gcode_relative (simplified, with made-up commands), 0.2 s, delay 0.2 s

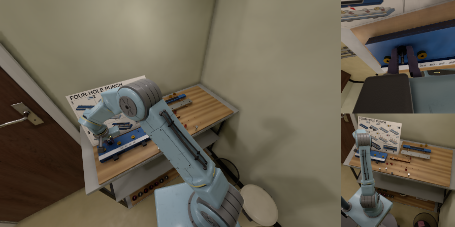R 436 430 57, 0 0 -100, 33 -94 0, 17. Head -12 45. Camera 19 168 641, 69 -14 -71, -20 -98 0

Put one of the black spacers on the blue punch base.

G91 G1 X0.0 Y0.0 Z0.0 A0.0 B0.0 C0.0 S31.6
